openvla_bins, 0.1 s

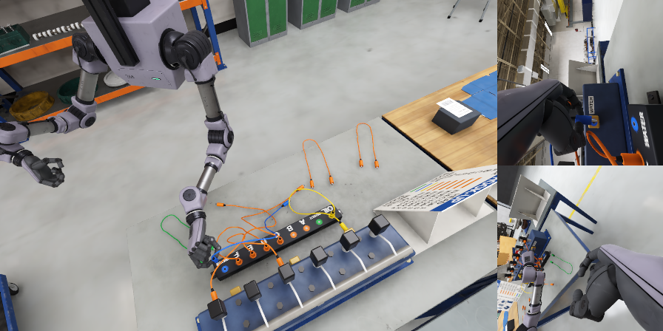R -679 20 885, 98 -11 15, 10 99 12, 12, tips 16 27 108, 23 66 110, 5 43 74, -11 40 66, -27 38 60. L -103 302 753, 77 64 -4, 46 -51 73, 1, tips 11 -34 108, 22 -55 109, 5 -45 63, -12 -43 56, -28 -40 51. Base. Camera 893, -13 -60 -79

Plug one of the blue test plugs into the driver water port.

128 128 128 128 128 128 33 128 128 128 128 128 128 128 128 128 128 128 128 128 128 128 131 133 133 128 127 128 0 128 128 128 128 128 128 128 128 128 128 128 128 128 128 128 128 128 128
